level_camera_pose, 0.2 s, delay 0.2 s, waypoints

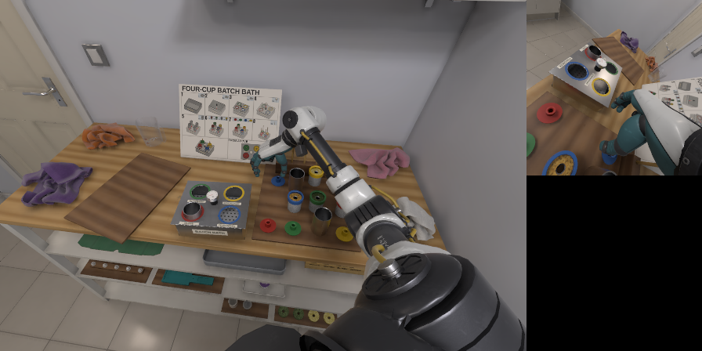R 21 555 571, 0 100 0, -99 0 13, 67, tips 15 6 125, 24 88 126, 7 88 125, -10 41 66, -21 39 59. Base. Head -37 45. Camera 695, 0 71 71, 100 0 0
R505639393500600500401500513067t500500500i500500500m500500500r500500500l500500500 B500500500 E500500

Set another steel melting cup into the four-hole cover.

R527641403500600498401500513067t500499500i499501500m500501500 E502501
